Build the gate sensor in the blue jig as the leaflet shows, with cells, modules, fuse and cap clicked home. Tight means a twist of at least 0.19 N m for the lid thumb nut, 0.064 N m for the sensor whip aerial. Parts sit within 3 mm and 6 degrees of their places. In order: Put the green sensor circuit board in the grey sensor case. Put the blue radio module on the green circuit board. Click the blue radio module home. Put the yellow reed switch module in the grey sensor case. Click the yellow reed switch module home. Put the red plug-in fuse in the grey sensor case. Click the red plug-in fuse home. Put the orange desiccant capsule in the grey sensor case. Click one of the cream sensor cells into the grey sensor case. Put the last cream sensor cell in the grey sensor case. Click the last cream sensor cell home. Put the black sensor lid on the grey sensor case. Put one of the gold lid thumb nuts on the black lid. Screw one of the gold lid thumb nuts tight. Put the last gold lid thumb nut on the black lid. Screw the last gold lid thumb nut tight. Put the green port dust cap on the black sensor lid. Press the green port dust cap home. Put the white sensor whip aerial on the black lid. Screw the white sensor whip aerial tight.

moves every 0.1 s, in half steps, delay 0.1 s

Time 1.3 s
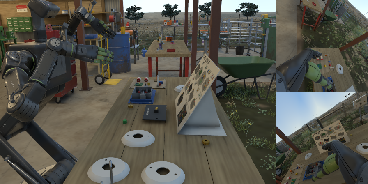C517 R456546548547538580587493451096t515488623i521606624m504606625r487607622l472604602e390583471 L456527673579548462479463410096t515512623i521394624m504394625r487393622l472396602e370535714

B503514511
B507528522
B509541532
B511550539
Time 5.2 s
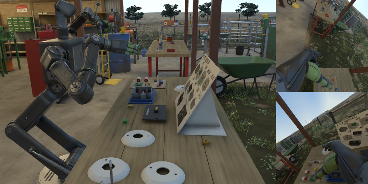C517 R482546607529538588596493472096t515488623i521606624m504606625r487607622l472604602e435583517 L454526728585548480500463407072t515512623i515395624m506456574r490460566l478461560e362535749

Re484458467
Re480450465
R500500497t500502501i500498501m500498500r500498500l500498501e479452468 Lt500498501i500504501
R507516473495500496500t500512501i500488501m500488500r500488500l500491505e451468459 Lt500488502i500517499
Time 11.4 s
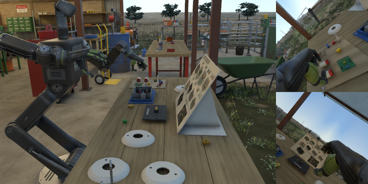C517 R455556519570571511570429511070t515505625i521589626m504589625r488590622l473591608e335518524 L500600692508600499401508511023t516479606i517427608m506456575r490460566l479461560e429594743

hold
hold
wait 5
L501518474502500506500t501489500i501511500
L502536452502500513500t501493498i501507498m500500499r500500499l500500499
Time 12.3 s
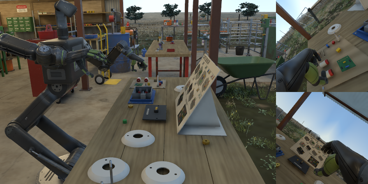C517 R455555519570571511570429511070t515505625i521589626m504589625r488590622l473591608e335518524 L500600691508600499401508511022t516479606i517427608m506456575r490460566l479461560e429594743

L502544442502500516500t501497500i501503500m500501500r499500500l501500500
L501544443502500516500t500496500i500502500r499500500
L501544443502498516500t501492497i502512495m500500498r500500498l500500499
L502540449502498516500t500500501i500504500m500499500r501500500l500501500
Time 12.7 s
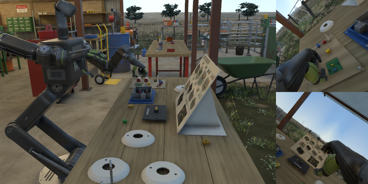C517 R455556519570571511570430511070t515505625i521589626m504589625r488590622l473591608e335518524 L500611677495600501401495510007t517469606i518437607m506457574r490460566l479461559e439600732

L501526467t500499500i500501501
L500508490500500503500t501495498i501504499m499500500r500499500l501500500
L500500500t500499500i500499501m500500501r500500501l500500501
Lt501495498i501505498m500500499r500500499l500499499
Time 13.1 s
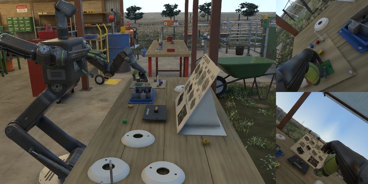C517 R455556519570571511570430510070t515505625i521589626m504589625r488590622l473591608e335518524 L500614673490600501401490510002t518466605i519441606m506456574r490459565l479461559e441602728

Lt500503502i499496502m500500501r500500501l500500501
L501500502
Lt499503502i499496502
hold
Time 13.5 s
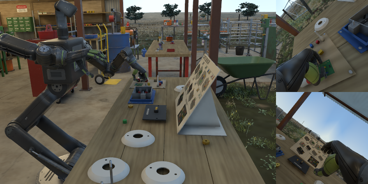C517 R455556519570571511570429510070t515505625i521589626m504589625r488590622l473591608e335518524 L500614673490600501401490510005t518467606i518439607m506456574r490460566l479461560e441602728

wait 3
L501500502
hold
hold
L501508502
L500514500
L500516500
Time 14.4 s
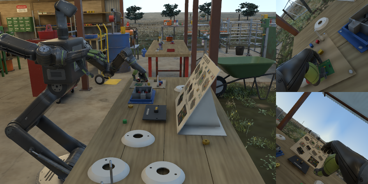C517 R455556519570571511570429510070t515505625i521589626m504589625r488590622l473591608e335518524 L500616673490600501401490510006t517468607i518438608m506456575r490459566l479461560e441602728

L500512500
L500510500
L500510500
L501510502
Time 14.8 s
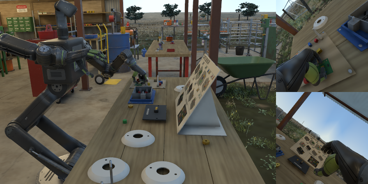C517 R455556519570571511570429510070t515505625i521589626m504589625r488590622l473591608e335518524 L499619673490600501401490510006t517468606i518438608m506456575r490459566l479461560e439604729

L501508502
L501508502
L501508502500500503500
Lt500501501
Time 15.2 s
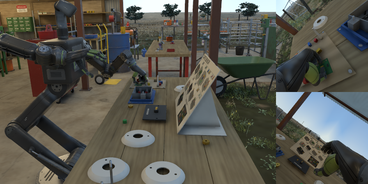C517 R455556519570571511570429510070t515505625i521589626m504589625r488590622l473591608e335518524 L499619673490600501401490510005t517468606i518438607m506456575r490459566l479461560e439604729

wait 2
Lt500496501i500504501
L501504502
L501502502t500496500i500504501
Lt500501500i500504501
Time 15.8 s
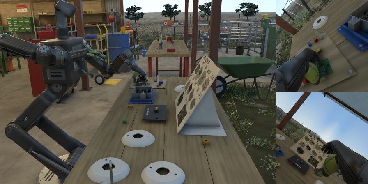C517 R455556519570571511570429510070t515505625i521589626m504589625r488590622l473591608e335518524 L500619673490599501401490510001t517465607i518442607m506456574r490459566l479461560e439604729

Lt500502499i500504500
Li500505500
Li500502500
Lt500497499i500501499m500500499r500500499l500500499
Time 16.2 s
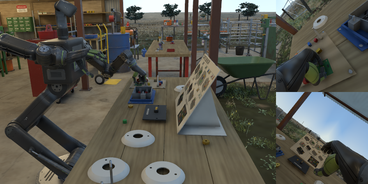C517 R455556519570571511570429510070t515505625i521589626m504589625r488590622l473591608e335518524 L500619673490599501401490510000t517467606i519447607m506457574r490459566l479461560e439604729

Lt501494498i501502498m500500497r500500497l500500497
Lt501493498i501503498l501500497
Lt500496499m500500497r500500497
L500500500t500496499i500503499m500500497r500500497l501499497
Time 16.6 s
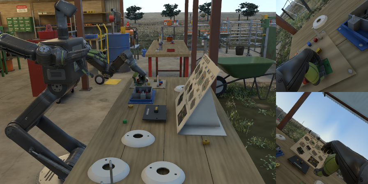C517 R455556519570571511570429510070t515505625i521589626m504589625r488590622l473591608e335518524 L499619673490599501401489510000t518463605i520448606m506456572r490460564l479461557e439604729

Li500504499m500500497
Lm500500497r500500497
Lt501495498m500500497r500500497l500500498
Li501504498m500500497l500500498
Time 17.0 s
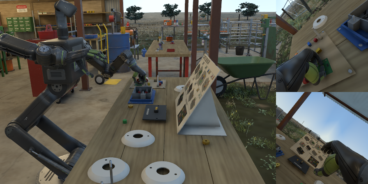C517 R455556519570571511570429510070t515505625i521589626m504589625r488590622l473591608e335518524 L499619673490599501401490510000t517463606i519448607m506456569r490460561l479460555e439604729

Lm500500497r500499497l500500498
L501492502
L501474502m500499497l500499498
L503446500i501505497r499499498
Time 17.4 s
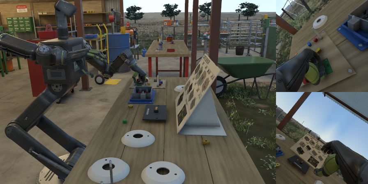C517 R455556519570571511570429510070t515505625i521589626m504589625r488590622l473591608e335518524 L499618673489599501401489510000t518463606i520448607m506456565r491459558l479460553e439603729

L502420499e547450508
L500416480502502499500e561428510
L502432452500500497500e567430491
L502456422e570442467
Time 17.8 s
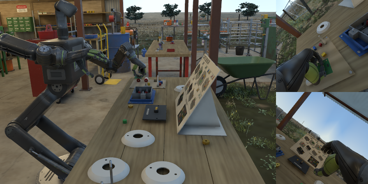C517 R455556519570571511570429511070t515505625i521589626m504589625r488590622l473591608e335518524 L499604672490600501401490510000t518463606i520448607m506455563r490458556l478459551e448594729

L504480403499498498500e568450454
L505496398499498496500e563454444
L504500396499498496500e559454438
L504498396499498496500e556446435
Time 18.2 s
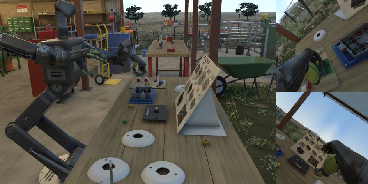C517 R455556519570571511570430510070t515505625i521589626m504589625r488590622l473591608e335518524 L500598652493600501401492508000t518463606i520448607m506455563r490458556l478459551e463583720

L504498396498498494500e550446426
L502500397e541466416
L502498397498498497500
L503500399499498496500
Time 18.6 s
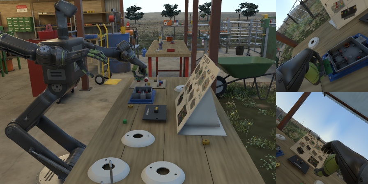C517 R455556519570571511570430510070t515505625i521589626m504589625r488590622l473591608e335518524 L502599627496600501400496506000t518463606i520448607m506455563r490458556l478459551e475572698

L503500399499498496500e517480401
L500504408499498496500e514460421
L500514421e509460434
L501528447498500497500e502486454
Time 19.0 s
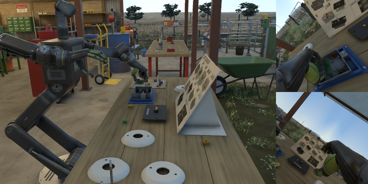C517 R455556519570571511570430510070t515505625i521589626m504589625r488590622l473591608e335518524 L503599608499600501400499505000t518463606i520448607m506455563r490458556l478459551e478568683

L501536477e497512482
L500530497e497514500
L501516504499498498500e498510501
hold
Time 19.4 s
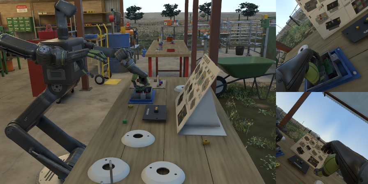C517 R455556519570571511570430510070t515505625i521589626m504589625r488590622l473591608e335518524 L503606601501600500400501504000t518463606i520448607m506455563r490458556l478459551e478568678

hold
hold
hold
hold
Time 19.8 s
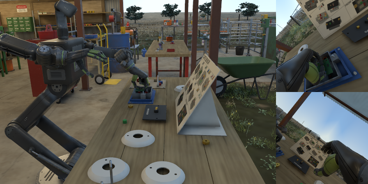C517 R455556519570571511570430510070t515505625i521589626m504589625r488590622l473591608e335518524 L503606601501600500400501504000t518463606i520448607m506455563r490458556l478459551e478568678

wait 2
L507500503
L513504501
L516508501
L512512499
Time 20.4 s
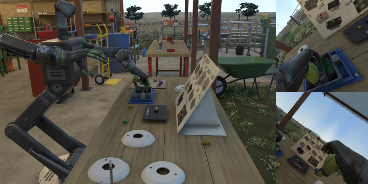C517 R455556519570571511570430510070t515505625i521589626m504589625r488590622l473591608e335518524 L505607601501600500400501504000t518463606i520448607m506455563r490458556l478459551e478568678

L507518500
L502520499
L499518498
L498516497
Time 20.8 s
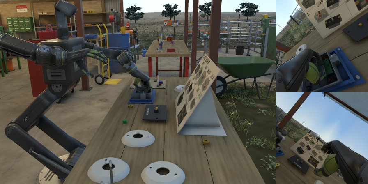C517 R455556519570571511570430510070t515505625i521589626m504589625r488590622l473591608e335518524 L506611600501600500400501504000t518463606i520448607m506455563r490458556l478459551e478570677

L499514498
L500512500498498501500
L501510502
L500508503500500500500
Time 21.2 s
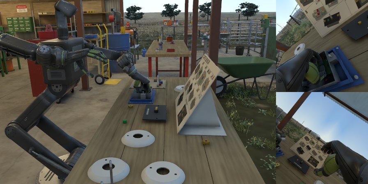C517 R455556519570571511570430510070t515505625i521589626m504589625r488590622l473591608e335518524 L506614600501600500400501503000t518463606i520448607m506455563r490458556l478459551e477572677

L500504503
hold
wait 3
Lt501497499i500503499
Lt500499500i500501500
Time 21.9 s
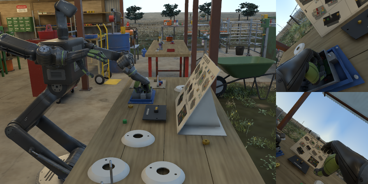C517 R455556519570571511570430510070t515505625i521589626m504589625r488590622l473591608e335518524 L506615600501600500400501503000t518463606i520448607m506455563r490458556l478459551e477573677

Lt500502500i500498500
Lt500503500i500497500
hold
Lt500500499i500498500
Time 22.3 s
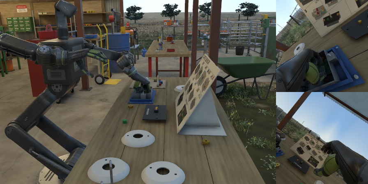C517 R455556519570571511570429510070t515505625i521589626m504589625r488590622l473591608e335518524 L506615600501600500400501503000t518465606i520446607m506455563r490458556l478459551e477573677

Lt500499500i500498500
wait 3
L501470502
L501440502
L500426503i500498500m500501504r500501502l500501502e508458494
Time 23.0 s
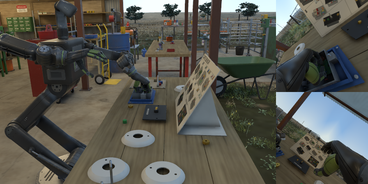C517 R455556519570571511570430510070t515505625i521589626m504589625r488590622l473591608e335518524 L506611600501600500400501503000t518464606i520444607m506455563r490458556l478459551e478570677

L500434503i499498500m500500506r500501506l500501505e508458497
L500458503m500500506r500501505l500501504
Lm500500506
Li499499500m500501505r500500502l500500502
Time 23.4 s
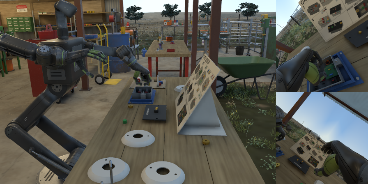C517 R455556519570571511570429510070t515505625i521589626m504589625r488590622l473591608e335518524 L506600600501600500400501503000t518464606i519442607m506456568r490459561l478460555e479564676

Lm500501504r500500502
L500498500i499500501r500500502
Lt500504505i499495507r500500502l501500502
Lt500516515i497481516r500500502
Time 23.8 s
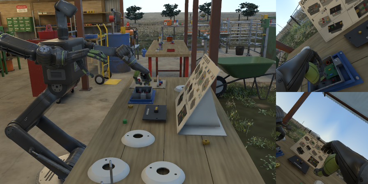C517 R455556519570571511570430510070t515505625i521589626m504589625r488590622l473591608e335518524 L506600600501600500400501503000t518464606i518441608m506457573r490459563l478460557e479564676

Lt499533518i496464516r500500502
Lt498538512i498463509m500500501r500500502l500500501
Lt499531503i500472500
Lt498518498
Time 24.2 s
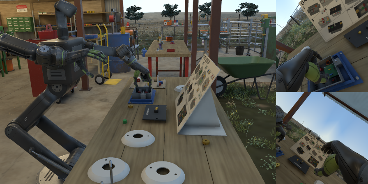C517 R455556519570571511570430510070t515505625i521589626m504589625r488590622l473591608e335518524 L506600600501600500400501503047t517494625i514407626m506457574r490459565l479460559e479564676

hold
hold
hold
hold
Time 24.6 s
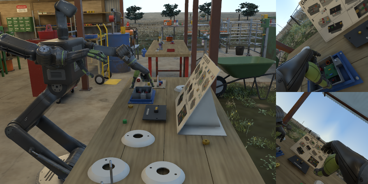C517 R455556519570571511570430510070t515505625i521589626m504589625r488590622l473591608e335518524 L506600600501600500400501503071t515512623i515394624m506457574r490459566l478460559e479564676

hold
hold
hold
hold
hold
L500498503
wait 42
L503468508500516500500t500496501i500502501
L506442515500530500500t500483502i500511502
L514450537500536500500
L522478558500536500500t500487500i500514500
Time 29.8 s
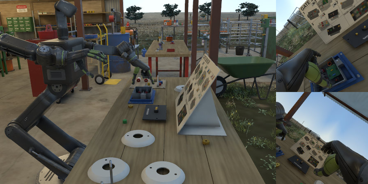C517 R455556519570571511570430510070t515505625i521589626m504589625r488590622l473591608e335518524 L507594601501600500401501514064t515507624i515398625m506457574r490459566l478460559e479561680

L528494569500536500500t500490500i500511500
L530498572500536500500t500489500i500510500
L532498571500536500500t500486500i500512500
L532500571500536500500i500511500e479500580
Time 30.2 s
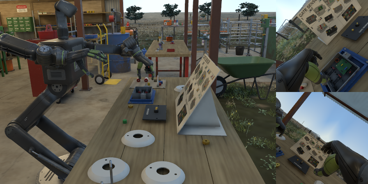C517 R455556519570571511570429511070t515505625i521589626m504589625r488590622l473591608e335518524 L512591615500600500408500540040t515490625i515414626m506457574r490459566l478460559e478562698

L530500572500536500500t500491500i500511500
L530498572500534500500t500499500i500505500
L530500572500534500500t500497499i500505499m500500499r500500499
L530500572500536500500t500497500i500505500m500499500r500501500
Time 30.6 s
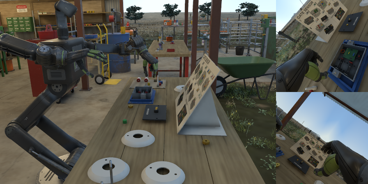C517 R455556519570571511570430510070t515505625i521589626m504589625r488590622l473591608e335518524 L519591632500600500424500565022t515479625i515427626m506457574r490459566l478460559e471563716

L530500572502538499500t500496500i500505500
L529500570502536499500t500497500
L530500569500536500500t500496499i500504499
L532500571500536500500t499500500i500501500
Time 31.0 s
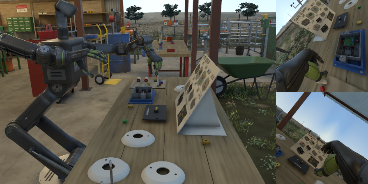C517 R455556519570571511570430510070t515505625i521589626m504589625r488590622l473591608e335518524 L524591645500600500441500581017t515476624i516432626m506456574r490460566l478460559e468563722

L530500572500536500500t500496499i500504499m500500499r500499499
L529500570502538499500t501493498i501508498m500500497r500500497l501500498
L530500572502538499500t500500501i499499500m500501500r500499500l501501501
L530502569502536499500t500503501i499496501m500500501r500500501
